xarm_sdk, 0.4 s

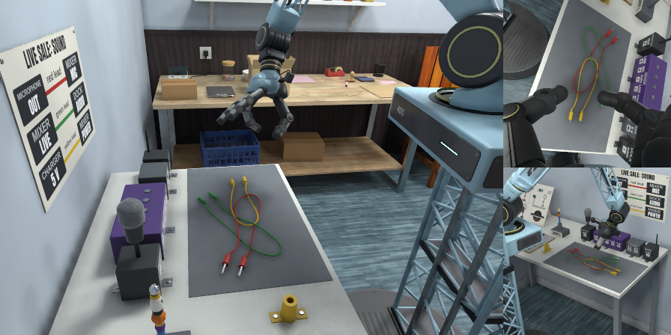R 474 -208 212, 8 58 -81, 87 36 34, 43, tips 0 -41 167, 30 124 156, 0 25 160, -30 124 156. Base. Camera 544 669 572, -4 -88 -48, -100 2 3
arm.set_servo_cartesian([474.1, -208.1, 212.2, 157.0, -28.4, 123.8])
arm.set_gripper_position(241)
arm.move_thumb(0.0, -41.3, 166.7)
arm.move_index(30.3, 124.5, 156.5)
arm.move_middle(0.0, 25.2, 160.4)
arm.move_ring(-30.3, 124.5, 156.5)
base.move(0.0, 0.0, 0.0)

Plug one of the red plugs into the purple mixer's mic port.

arm.set_servo_cartesian([497.9, -155.1, 177.6, 159.6, -17.8, 149.9])
arm.set_gripper_position(166)
arm.move_thumb(0.0, -29.5, 157.9)
arm.move_index(30.3, 124.0, 157.2)
arm.move_middle(0.0, 24.0, 160.5)
arm.move_ring(-30.3, 124.0, 157.2)
base.move(0.2, 0.0, 0.0)
